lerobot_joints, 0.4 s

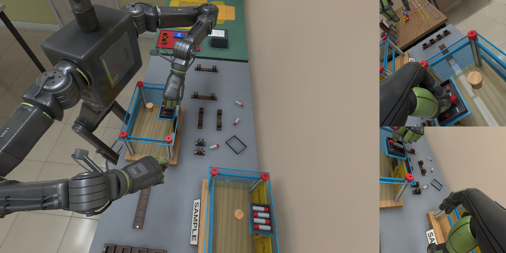R joints 84 86 -71 109 122 -71 -43, 392 -325 311, 4 9 -100, 42 90 9, 64, tips 15 7 124, 23 86 125, 7 86 125, -10 40 66, -21 39 60. L joints 85 39 -85 131 88 -55 19, 282 -3 237, -19 -5 -98, -23 97 0, 0, tips 15 -39 125, 18 -48 125, 7 -44 72, -10 -40 64, -21 -39 58. Torso joints 449. Base. Camera 565 -474 892, -19 52 -83, 92 38 3
{"right_j1.pos": 84.4, "right_j2.pos": 85.8, "right_j3.pos": -70.8, "right_j4.pos": 108.6, "right_j5.pos": 122.4, "right_j6.pos": -71.3, "right_j7.pos": -43.2, "right_grip.pos": 67, "right_thumb_x.pos": 14.7, "right_thumb_y.pos": 7.0, "right_thumb_z.pos": 124.1, "right_index_x.pos": 23.1, "right_index_y.pos": 86.2, "right_index_z.pos": 125.4, "right_middle_x.pos": 6.7, "right_middle_y.pos": 86.5, "right_middle_z.pos": 125.3, "right_ring_x.pos": -10.3, "right_ring_y.pos": 40.3, "right_ring_z.pos": 66.0, "right_little_x.pos": -21.1, "right_little_y.pos": 39.4, "right_little_z.pos": 59.8, "left_j1.pos": 85.1, "left_j2.pos": 39.4, "left_j3.pos": -85.2, "left_j4.pos": 131.3, "left_j5.pos": 87.9, "left_j6.pos": -55.3, "left_j7.pos": 19.2, "left_grip.pos": 0, "left_thumb_x.pos": 14.6, "left_thumb_y.pos": -39.3, "left_thumb_z.pos": 124.8, "left_index_x.pos": 17.5, "left_index_y.pos": -48.4, "left_index_z.pos": 124.6, "left_middle_x.pos": 6.7, "left_middle_y.pos": -43.7, "left_middle_z.pos": 72.4, "left_ring_x.pos": -10.1, "left_ring_y.pos": -40.1, "left_ring_z.pos": 64.4, "left_little_x.pos": -21.1, "left_little_y.pos": -38.8, "left_little_z.pos": 58.5, "t1.pos": 448.9, "forward.pos": 0.0, "left.pos": 0.0, "turn_left.pos": 0.0}

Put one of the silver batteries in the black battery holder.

{"right_j1.pos": 84.5, "right_j2.pos": 85.7, "right_j3.pos": -70.8, "right_j4.pos": 108.5, "right_j5.pos": 122.4, "right_j6.pos": -71.3, "right_j7.pos": -43.2, "right_grip.pos": 67, "right_thumb_x.pos": 14.6, "right_thumb_y.pos": 6.6, "right_thumb_z.pos": 124.1, "right_index_x.pos": 22.9, "right_index_y.pos": 86.7, "right_index_z.pos": 125.4, "right_middle_x.pos": 6.6, "right_middle_y.pos": 86.9, "right_middle_z.pos": 125.3, "right_ring_x.pos": -10.4, "right_ring_y.pos": 40.3, "right_ring_z.pos": 65.9, "right_little_x.pos": -20.7, "right_little_y.pos": 39.4, "right_little_z.pos": 60.0, "left_j1.pos": 85.0, "left_j2.pos": 39.2, "left_j3.pos": -86.5, "left_j4.pos": 131.7, "left_j5.pos": 85.1, "left_j6.pos": -54.6, "left_j7.pos": 19.9, "left_grip.pos": 1, "left_thumb_x.pos": 15.4, "left_thumb_y.pos": -46.5, "left_thumb_z.pos": 122.7, "left_index_x.pos": 18.1, "left_index_y.pos": -47.8, "left_index_z.pos": 124.5, "left_middle_x.pos": 5.7, "left_middle_y.pos": -43.7, "left_middle_z.pos": 71.2, "left_ring_x.pos": -10.0, "left_ring_y.pos": -40.3, "left_ring_z.pos": 63.8, "left_little_x.pos": -21.1, "left_little_y.pos": -39.8, "left_little_z.pos": 56.5, "t1.pos": 448.2, "forward.pos": -0.1, "left.pos": -0.1, "turn_left.pos": 0.0}
